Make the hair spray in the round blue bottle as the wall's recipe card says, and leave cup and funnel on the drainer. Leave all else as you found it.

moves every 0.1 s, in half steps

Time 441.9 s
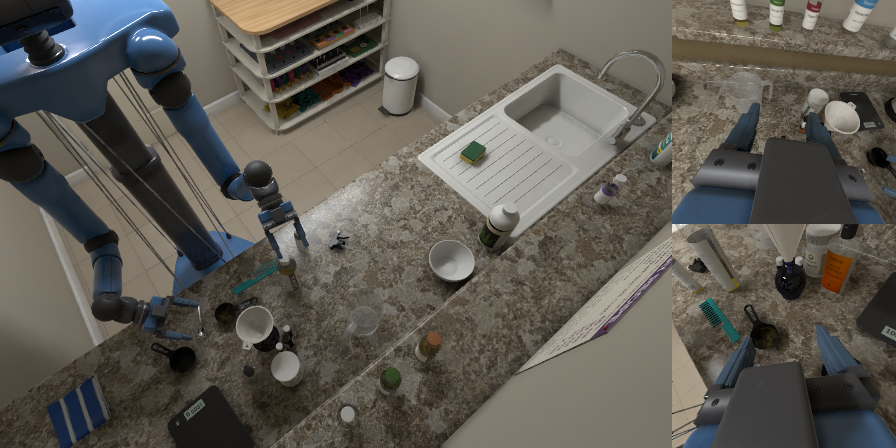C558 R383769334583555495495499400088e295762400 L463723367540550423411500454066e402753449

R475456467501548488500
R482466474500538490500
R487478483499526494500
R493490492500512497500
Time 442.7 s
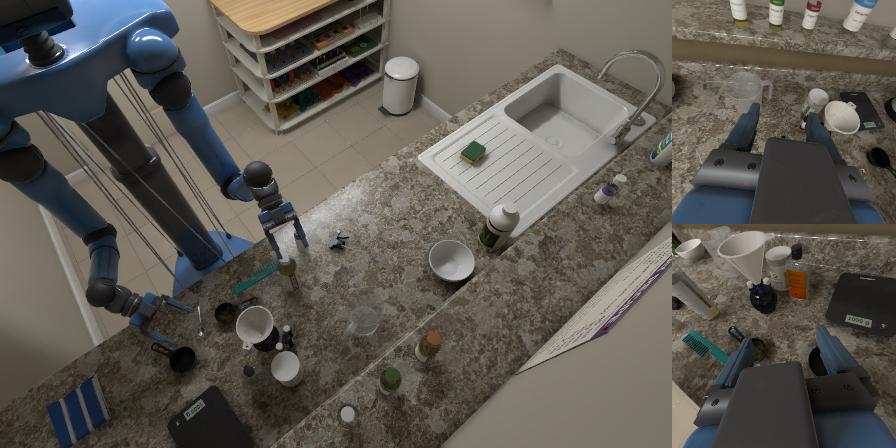C558 R379763329583550474470500405088e290763407 L463723367540550423411500454066e402754449

R499526502e500526500 L500526500e500526500
R500540500e499538502 L500540500e499540502
R500546500e499542502 L500548500e495544504
R500548500e499542502 L500548500e495544504
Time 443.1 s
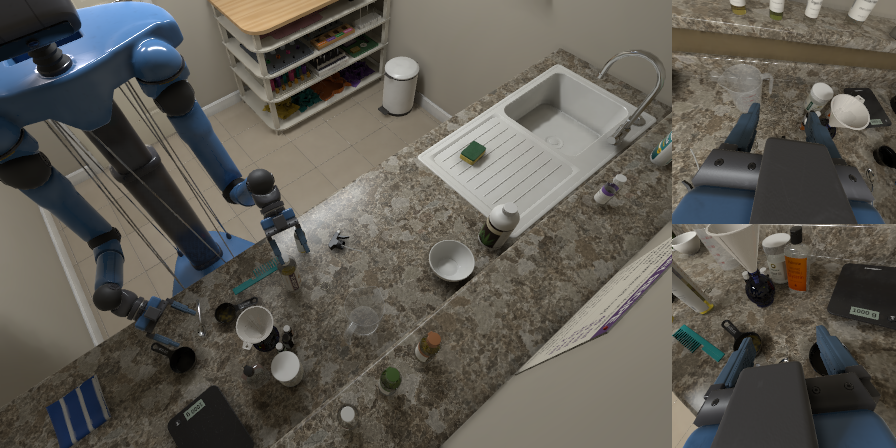C558 R379772329583550474470500405088e290770407 L463733367540550423411500454066e402761449

R500542500e500542500 L500542500e500542500
R500528500e502542497 L500526500e508536493
L500510500
hold
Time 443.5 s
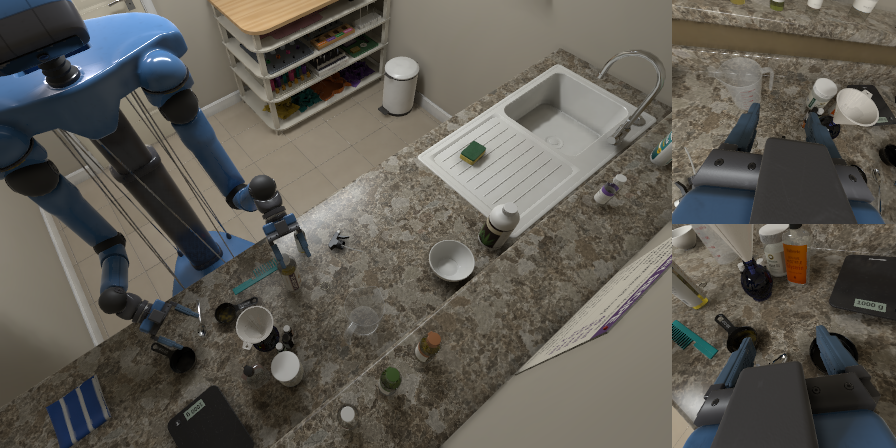C558 R379777329583550474470500405088e290778407 L464737367540550423411500454066e402768448

hold
R499502502
L499500502
L498500499500502500465
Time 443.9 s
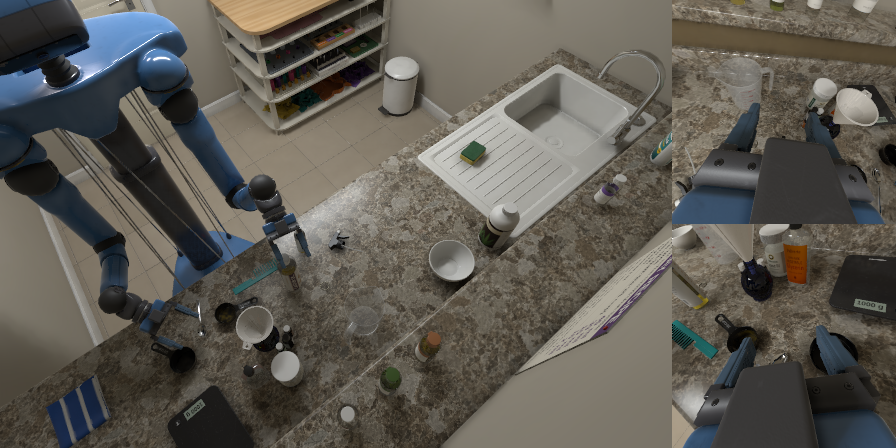C558 R379777329583550474470500405088e290777407 L463737367540550423411500454066e402768449

L498502489500512500500
L498506476500526500500
L495510459498542499500
L492514447497556500500
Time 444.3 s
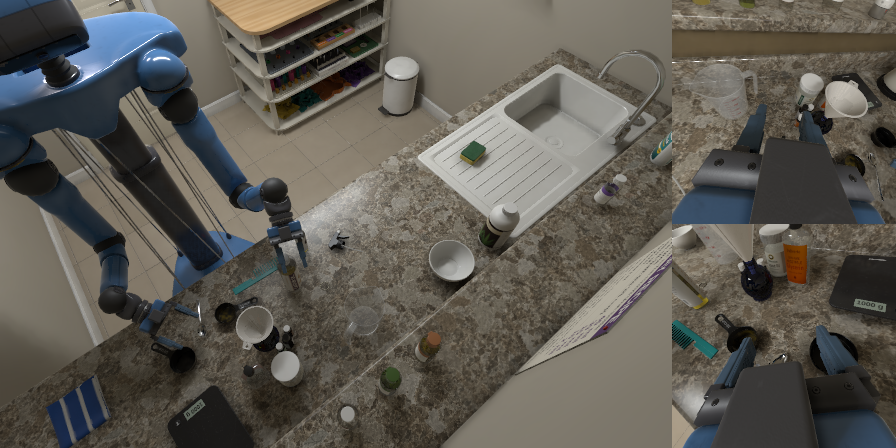C558 R379777329583550474470500405088e290777407 L462739360520550416403500477041e406766448

L492514444499562502500
L492514444499564502500
L490514446497564500500
L491514448497564500500
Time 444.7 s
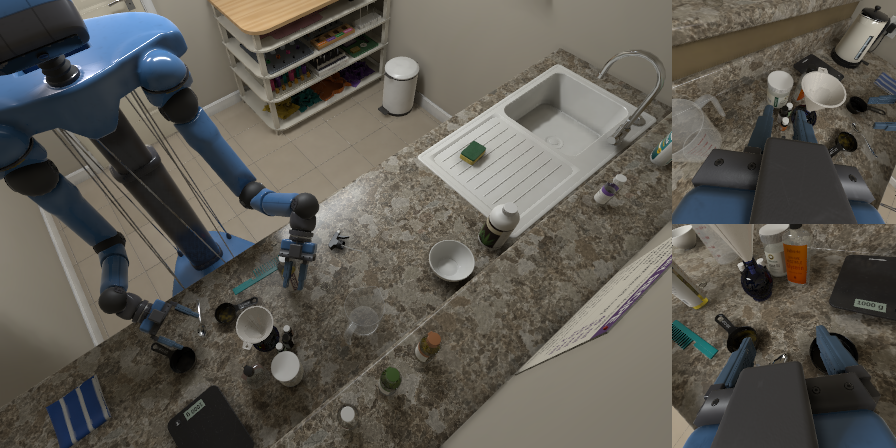C558 R379777329583550474470500405088e290777407 L461743348478548415403500525031e418757441

L492514454497560500500
L494514458497556500500
L494530468500542500500
L494552478500528500500
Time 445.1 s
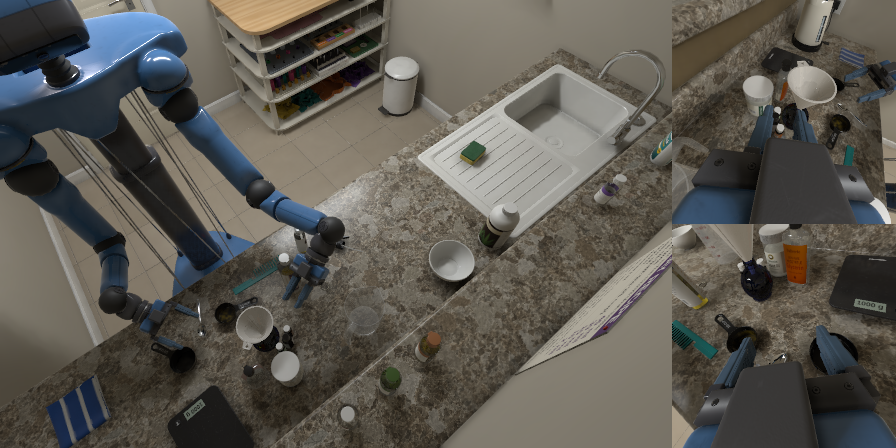C558 R379777329583550474470500405088e290777407 L459749339448547429419500559031e429742431

L496574489500514500500
L497584498
L496586502
L496582502
